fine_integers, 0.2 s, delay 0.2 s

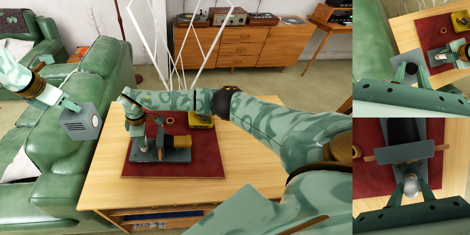R 502 -124 916, -1 -1 -100, -89 46 0, 42. L 621 47 1088, 21 -37 -91, -86 -50 0, 29. Base. Head -32 47. Camera 110 -42 1451, 58 -36 -73, -53 -85 0
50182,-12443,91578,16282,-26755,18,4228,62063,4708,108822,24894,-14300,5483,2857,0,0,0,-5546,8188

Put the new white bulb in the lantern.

50208,-12262,91399,26223,-17080,-53,4228,62037,4686,108890,24891,-14300,5490,1885,-2,-3,-2,-5542,8188
